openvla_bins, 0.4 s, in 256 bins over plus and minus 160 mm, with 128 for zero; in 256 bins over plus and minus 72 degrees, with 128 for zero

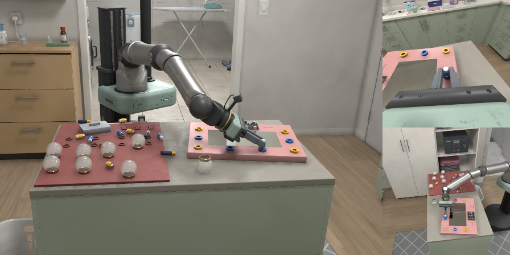R 222 45 1333, 86 49 17, -2 36 -93, 16. Base. Camera 563, 3 -94 -35

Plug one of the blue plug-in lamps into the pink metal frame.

128 129 129 128 128 128 0 128 128 128
